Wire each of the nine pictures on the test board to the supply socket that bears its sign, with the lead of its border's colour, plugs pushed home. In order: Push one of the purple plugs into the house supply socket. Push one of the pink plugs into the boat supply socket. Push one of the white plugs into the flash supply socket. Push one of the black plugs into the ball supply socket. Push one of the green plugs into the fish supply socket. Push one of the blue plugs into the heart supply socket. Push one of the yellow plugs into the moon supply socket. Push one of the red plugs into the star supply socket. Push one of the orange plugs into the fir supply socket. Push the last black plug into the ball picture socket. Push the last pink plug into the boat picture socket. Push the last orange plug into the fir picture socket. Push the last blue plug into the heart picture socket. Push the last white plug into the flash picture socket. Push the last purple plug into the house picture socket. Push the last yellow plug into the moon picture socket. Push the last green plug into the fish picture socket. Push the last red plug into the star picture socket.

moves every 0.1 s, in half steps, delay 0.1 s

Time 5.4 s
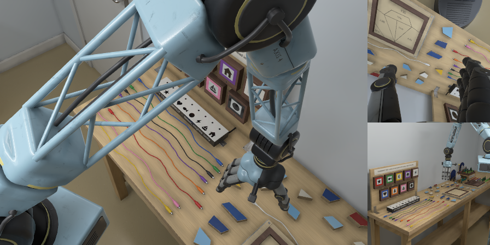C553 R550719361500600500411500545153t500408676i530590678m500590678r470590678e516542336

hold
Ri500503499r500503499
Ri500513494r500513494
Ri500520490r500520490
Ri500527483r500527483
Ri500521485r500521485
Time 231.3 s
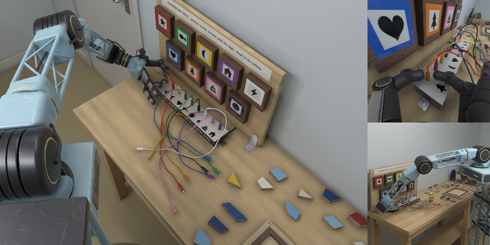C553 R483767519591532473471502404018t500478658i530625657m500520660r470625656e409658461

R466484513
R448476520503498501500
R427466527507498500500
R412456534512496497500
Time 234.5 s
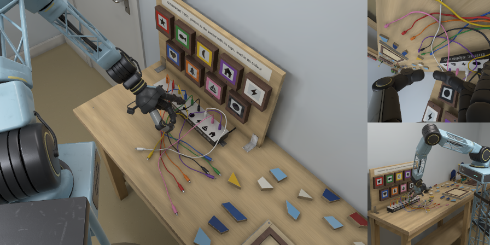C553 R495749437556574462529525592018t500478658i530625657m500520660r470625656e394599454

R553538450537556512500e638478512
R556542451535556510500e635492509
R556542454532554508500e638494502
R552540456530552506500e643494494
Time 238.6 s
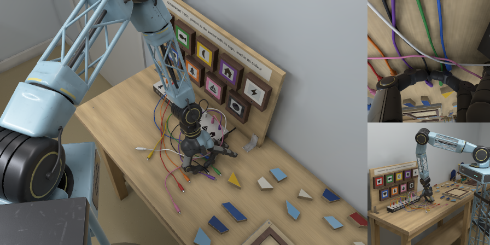C553 R520782415524594474587492549006t500485658i530625657m500514661r470625657e466609451

Rt500507495i500493506m500485491r500493506
Rt500508496i500492506r500492506
Ri500492506r500492506
Ri500492506r500492506
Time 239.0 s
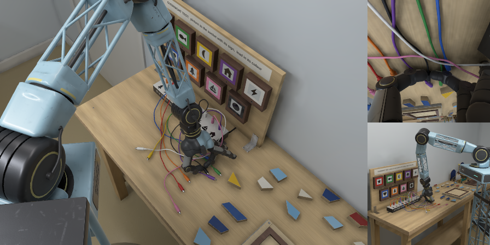C553 R520782415524594474587491549005t500485657i530617663m500513660r470616664e466609451

Ri500492505r500492505
Ri500492505r500492505
R500500500i500492505r500492505
R500492500i500492505r500492505
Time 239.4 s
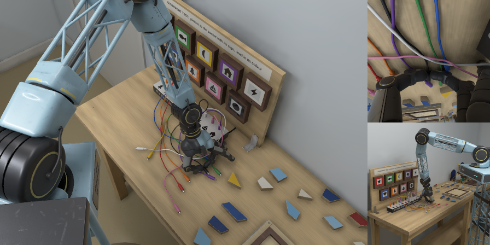C553 R520782415525594475587490549005t500485657i530614665m500513660r470607670e466609451

R499478498i500492505r500492504
R499460498i500492505r500494503
R500460500t500506497i500492505m500489494r500495502
R500478500t500504498i500492504m500493496r500495502
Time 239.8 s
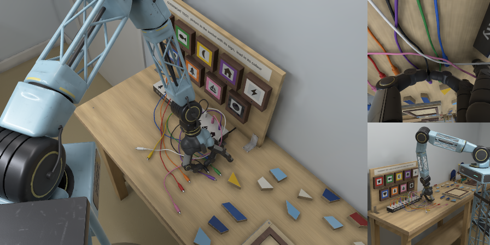C553 R520777415524594474587491549005t500485658i530605670m500513660r470598675e465603450

Ri500492504r500497501
R500500500i500493504
hold
hold
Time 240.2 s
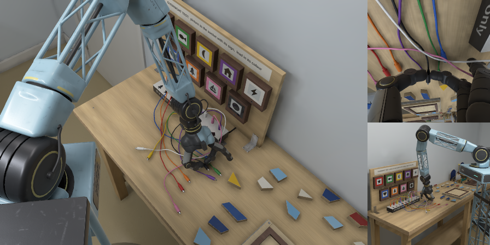C553 R520775415524594474587491549004t500485658i530596675m500512660r470594676e464602450

hold
hold
hold
hold
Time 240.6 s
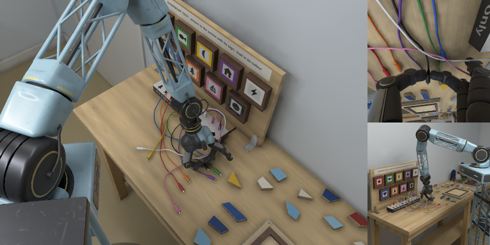C553 R520775415524593474587491549004t500485658i530595677m500512660r470594676e464603450

R500498500
R498488501498494501500t500506497i500503498m500489495r500503499
R497474502497486502500t500509495m500485492
R495450503492472503500i500501499m500485491r500501500
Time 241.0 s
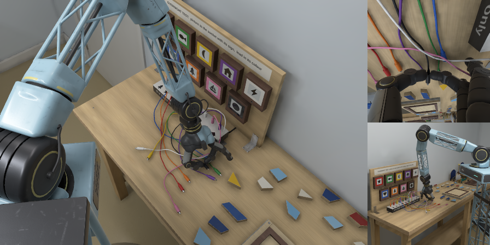C553 R520773415525593474584492553004t500485658i530596675m500512660r470596676e463600450

R493428504489460502500t500511494m500483490
R490412507485448503500i500498501r500498501
R489406509483442507500t500513492m500480487
R496414512481438508500t500515491m500477485
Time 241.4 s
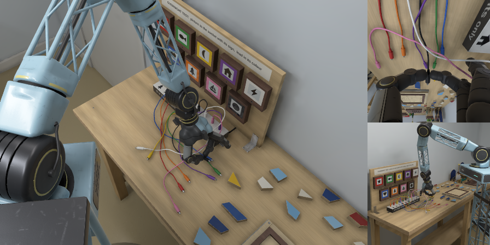C553 R518756417531592475562501579004t500485658i530595676m500512661r470595676e452587448

R505426518481438508500t500517489m500474482
R510446527481438508500t500519487m500471479
R518460534483438507500t500521486m500468476
R523470538484438506500
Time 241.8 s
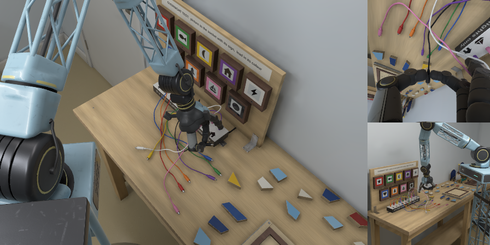C553 R520745421535591478526513596004t500485659i530595676m500512661r470595676e445577444

R525472541487438502500
R525470546488438496500t500521485
R525468546489438491500
R528472549492442484500
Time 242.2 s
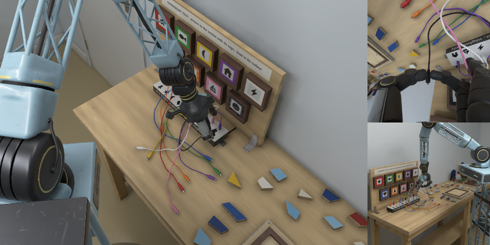C553 R526738431544589488477523595004t500485659i530595676m500512661r470595676e440574444

R533480553493446478500
R539498558493454476500
R544518562495462477500
R544544555497474481500
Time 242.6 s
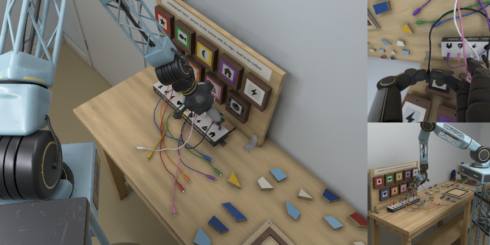C553 R534736443558581501451533581004t500485659i530595676m500512661r470595676e425587452

R540560546498484487500
R526566528495492496500
R514562514492496506500
R506554506487500513500
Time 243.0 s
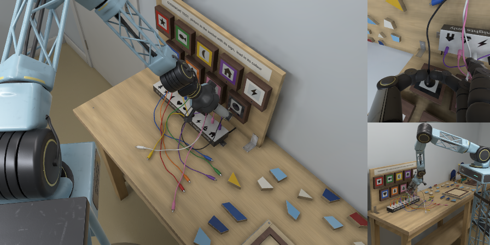C553 R539747450561579504447538576004t500485659i530595676m500512661r470594677e426603458

R503544501484500520500t500519487i500499501m500470478r500499500
R501528502483500521500t500521485m500467475
R502518499484500520500
R500508500490500514500r500501500
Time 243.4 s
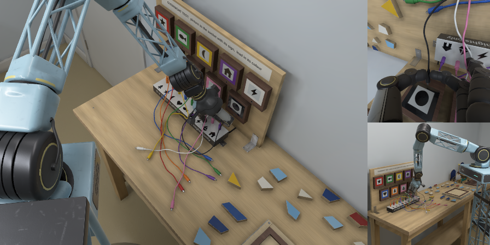C553 R540756450551586494442539571003t500485659i530594677m500512661r470593677e444597454

R500504500496500508500t500519487i500498500m500471479r500499500
Rt500516490m500475484
Rt500514491i500499500m500478486
Rt500512492m500481488
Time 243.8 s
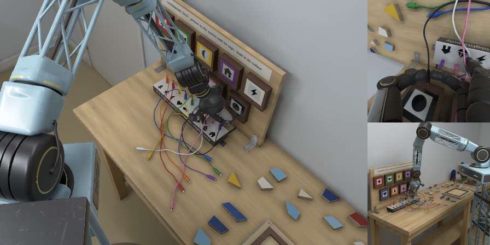C553 R540756450547588492440539570003t500485659i530592677m500512662r470592677e449595452

Rt500514491i500501500m500478485r500501500
R499502498499500503500i500500501m500479486r500500501
R503504501498502508500t500511493m500482489
R509506503496504515500t500512492i500500499m500480488r500501500
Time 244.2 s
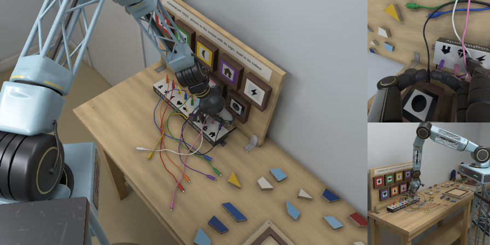C553 R539757450545589491439538570003t500485659i530593677m500512662r470592678e453594451

R513506506494504521500t500514491i500501499m500477485e604470450
R516504506495506522500t500513492i500501499m500479487e609476444
R513502508496504519500t500515490m500476484r500501499e586484453
R510498508496502512500t500517488i500501500m500473481e557492467
